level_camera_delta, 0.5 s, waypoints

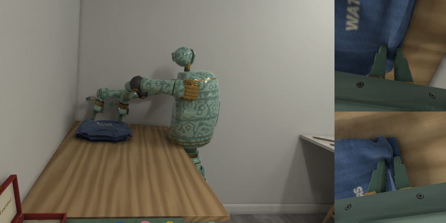R -480 470 1776, -29 96 -5, -18 0 98, 14. L -294 470 1807, -17 97 16, -18 -20 96, 14. Base. Camera 1319, 2 19 98, 99 -11 0

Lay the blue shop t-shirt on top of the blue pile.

R497501512500500500525 L498500512500500500529 B500500500
